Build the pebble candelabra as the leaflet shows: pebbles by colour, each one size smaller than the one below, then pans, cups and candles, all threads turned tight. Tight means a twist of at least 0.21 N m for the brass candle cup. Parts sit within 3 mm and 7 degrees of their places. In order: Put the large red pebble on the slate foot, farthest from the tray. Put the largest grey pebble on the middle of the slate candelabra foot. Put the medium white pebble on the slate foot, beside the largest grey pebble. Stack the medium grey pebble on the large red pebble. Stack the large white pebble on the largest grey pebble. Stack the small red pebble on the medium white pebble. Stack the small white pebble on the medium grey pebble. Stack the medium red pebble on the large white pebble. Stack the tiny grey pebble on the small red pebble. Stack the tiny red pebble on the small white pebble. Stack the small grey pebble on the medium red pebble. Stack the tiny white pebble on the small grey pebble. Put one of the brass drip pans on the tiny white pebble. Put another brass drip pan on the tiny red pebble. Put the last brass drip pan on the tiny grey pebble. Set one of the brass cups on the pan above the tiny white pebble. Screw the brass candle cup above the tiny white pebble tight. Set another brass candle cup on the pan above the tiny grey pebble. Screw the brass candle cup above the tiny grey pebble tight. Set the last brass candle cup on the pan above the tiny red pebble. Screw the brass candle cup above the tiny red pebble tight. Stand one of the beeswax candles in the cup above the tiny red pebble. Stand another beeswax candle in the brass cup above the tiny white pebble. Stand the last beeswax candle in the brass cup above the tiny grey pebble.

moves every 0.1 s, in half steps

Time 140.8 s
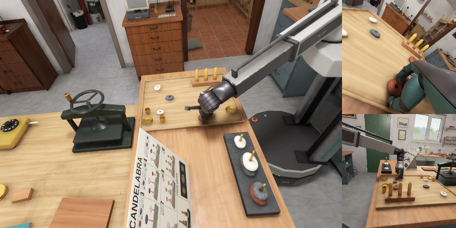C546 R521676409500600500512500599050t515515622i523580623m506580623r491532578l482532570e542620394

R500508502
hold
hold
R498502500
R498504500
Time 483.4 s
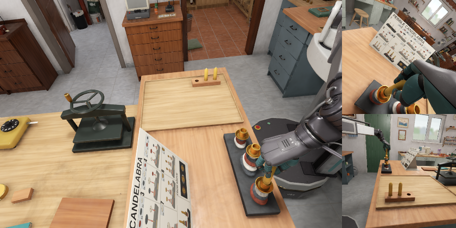C546 R556631309503600499400503496012t515534622i523559622m505562623r492529564l483531556e595580336

R510508495507500512500
R504506498504500506500
R500500500502500502500
hold
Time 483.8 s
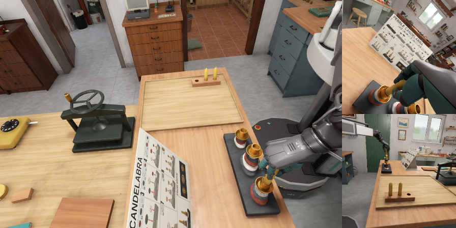C546 R557632309498600502400498496012t515534622i523559622m505562623r492529564l483531556e599582334

hold
R500510502
R500518502
R498518502
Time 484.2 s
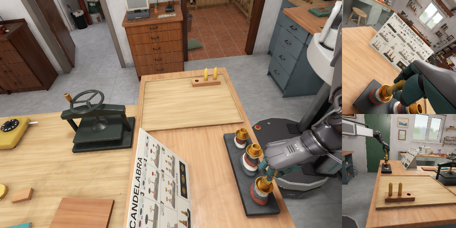C546 R557635309498600502400498496012t515534622i523559622m505562623r492529564l483531556e599584334

R498512504
R498506504
Rt501522490i498490497m500485492l500500501
Rt501525489i498488497m500483492
Rt502528487i498487496m500482491
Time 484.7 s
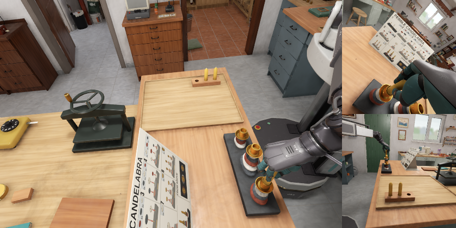C546 R557635309498600502400498496011t515534621i523559622m505562623r492529564l483531556e599585334

Rt501522491i498490497m500486494
Rt500508497i499497499m500495498r500500499
R500502502t500499500i500501500m500501500r500500501l501500500
R500500502i500501500r499500500l501500500
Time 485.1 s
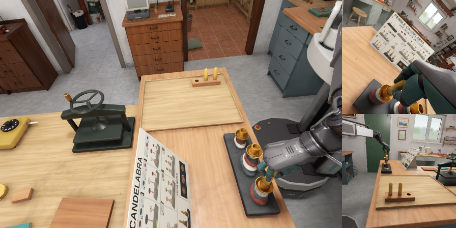C546 R557635309498600502400498496013t515533622i523560622m505563623r492529564l483531556e599585334

R498494502t500499500i500501500m500501500r500500499l500500499
R498474504i500501500r500500499l499500500
R498450506t500498500i500503500m500503500l500500501
R495430520500498500500t500492499i500508500m500507499r500500503l500500502
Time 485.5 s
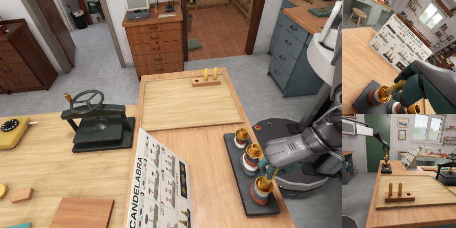C546 R557630309498600502400498496017t515531622i523562622m505565623r492529564l482531556e599581334

R488424537500496500500t500489500i500511501m501509500r499501507l501499506
R479454569500494500500t500492500m501506500r499501505l500500509
R471492595500492500500r499502509l500501510
R467510608500490498500i500502500
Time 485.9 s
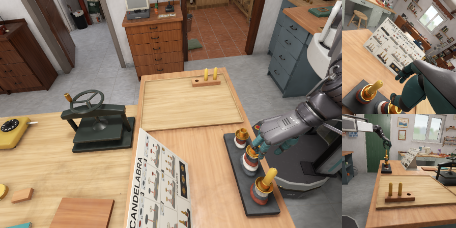C546 R553621322498600502400498492036t515522621i523572623m506573623r492530572l482531564e596573347

R467512608500488498500l500501505
R469512607500490500500r500501503
R469514609500490500500l500501502
R467514608500490500500l500501502
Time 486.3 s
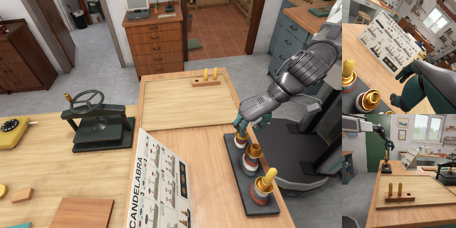C546 R547624345499600502401499484037t515521621i523573623m506573623r491531578l482532569e592575370

R467514608500490500500l500501502
R471514607500490500500
R472514611500490500500
R475512609500490500500
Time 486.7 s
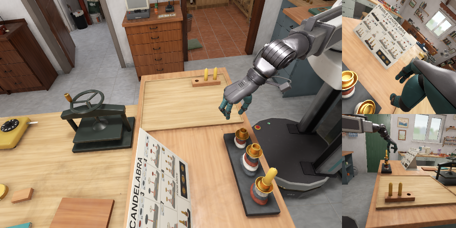C546 R540627367499600501403499476037t515521621i523573623m506573623r491532578l482532570e587578391

R474512611500490500500
R477512609500490500500
R478512611500490500500
R482514611500490500500
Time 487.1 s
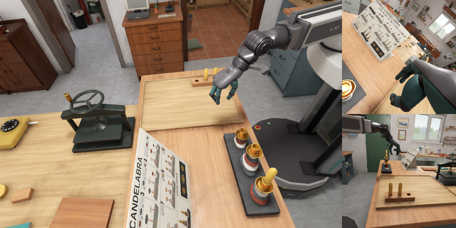C546 R536629390499600500405499468037t515521621i523573623m506573623r491532578l482532570e584580413

R484514611500490500500
R486514611502490500500
R486512611502492498500
R490512612500492498500
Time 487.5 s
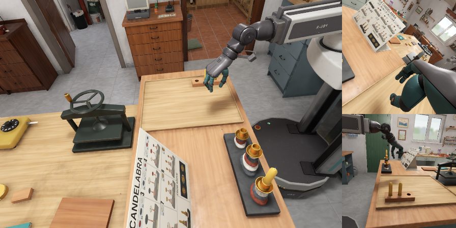C546 R533632414499600500408499461037t515521622i523573623m506573623r491532578l482532570e582582433

R492512612500490500500
R494514614502490500500
R494514612502490500500
R496512612500490498500
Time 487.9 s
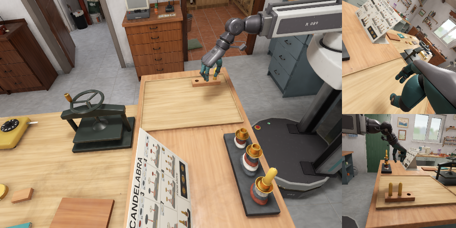C546 R532635437499600500411499454037t515521622i523573623m506573623r491532578l482532570e580585453

R497512610500490498500
R497512610502492500500
R496514612502492500500
R498514612500490498500
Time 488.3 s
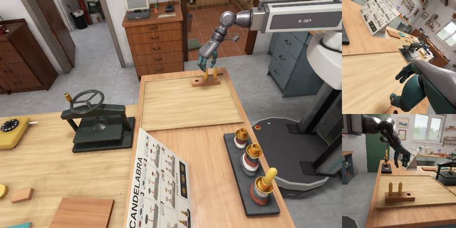C546 R531638461499600500415499448037t515521622i523573623m506573623r491532578l482532570e578587474

R499514610500490498500
R497514608502490498500
R497518596502492498500
R497528564
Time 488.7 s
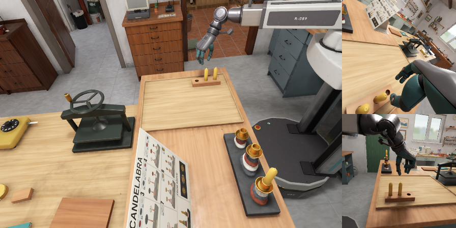C546 R531641483500600500419500442037t515521622i523573623m506573623r491532578l482532570e574589493

R499536530502498500500
R500530508
R498516502
R498508500
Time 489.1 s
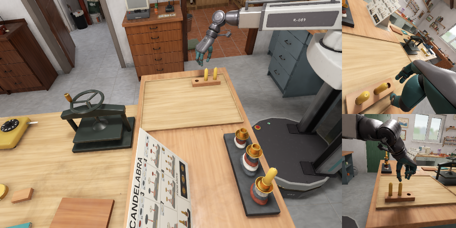C546 R531647487500600500419500441037t515521622i523573623m506573623r491532578l482532570e574594497

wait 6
R500500500
hold
hold
hold
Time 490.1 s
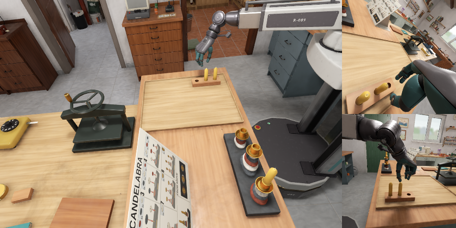C546 R531647487500600500419500441037t515521622i523573623m506573623r491532578l482532570e574594496

R511514485
R519528471
R515544475
R506554490
